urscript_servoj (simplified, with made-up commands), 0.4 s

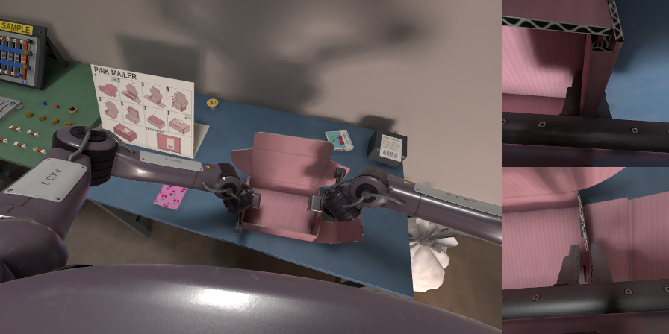R joints 55 52 -92 110 -52 -46 136, 425 -180 870, 35 -2 -94, -6 -100 0, 14. L joints 63 25 -113 90 -38 -44 139, 455 67 802, 42 -3 -91, 6 100 0, 9. Torso joints 846. Base. Head 7 57. Camera 122 8 1543, 53 7 -84, 12 -99 0
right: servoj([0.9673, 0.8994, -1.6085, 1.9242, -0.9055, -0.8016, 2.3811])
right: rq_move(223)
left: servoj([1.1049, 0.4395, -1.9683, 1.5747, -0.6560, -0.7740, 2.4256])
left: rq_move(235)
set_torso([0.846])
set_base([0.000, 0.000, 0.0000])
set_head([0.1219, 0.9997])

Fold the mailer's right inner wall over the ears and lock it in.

right: servoj([1.0421, 1.0643, -1.4920, 1.9004, -1.1339, -0.4672, 2.3430])
right: rq_move(255)
left: servoj([1.0946, 0.4221, -1.9785, 1.5438, -0.6274, -0.7710, 2.4092])
left: rq_move(255)
set_torso([0.845])
set_head([0.1237, 0.9999])
